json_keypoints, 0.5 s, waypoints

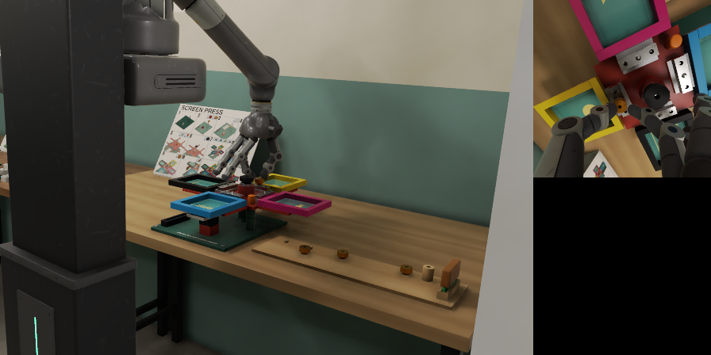R 596 114 938, 0 0 -100, -91 41 0, 17, tips 0 -20 175, 30 116 164, 0 20 178, -30 117 164. Base. Camera -595 -774 1267, 79 57 -22, 59 -80 5
{"arm": {"points": [595.7, 114.1, 1058.5, 612.9, 106.9, 938.5, 579.4, 122.1, 938.4], "thumb": [0.0, -20.5, 174.5], "index": [30.3, 116.4, 163.8], "middle": [0.0, 19.7, 177.7], "ring": [-30.3, 116.6, 163.9]}, "base": [0.0, 0.0, 0.000]}

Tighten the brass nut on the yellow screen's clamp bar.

{"arm": {"points": [596.3, 113.9, 1058.2, 618.1, 107.9, 938.2, 575.0, 120.9, 938.1], "thumb": [0.0, -26.1, 176.0], "index": [30.3, 124.3, 157.0], "middle": [0.0, 23.0, 178.4], "ring": [-30.3, 124.5, 156.6]}, "base": [-0.2, 0.0, 0.001]}
